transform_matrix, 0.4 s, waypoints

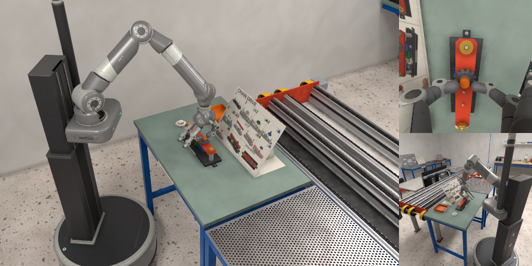R 589 108 107, 0 0 -100, -84 -54 0, 23, tips 0 -24 158, 30 125 157, 0 22 160, -30 125 157. Base. Camera 704 -1501 1352, -7 80 -60, 100 9 0
matrix: 0.537 -0.844 -0.001 0.589 -0.844 -0.537 -0.004 0.108 0.003 0.003 -1.000 0.107; gripper: 0.023; thumb: 0.000 -0.024 0.158; index: 0.030 0.125 0.157; middle: 0.000 0.022 0.160; ring: -0.030 0.125 0.157
base: 0.000 0.000 0.000

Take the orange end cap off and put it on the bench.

matrix: 0.537 -0.844 -0.001 0.589 -0.844 -0.537 -0.004 0.108 0.003 0.003 -1.000 0.106; gripper: 0.012; thumb: 0.000 -0.023 0.158; middle: 0.000 0.014 0.160
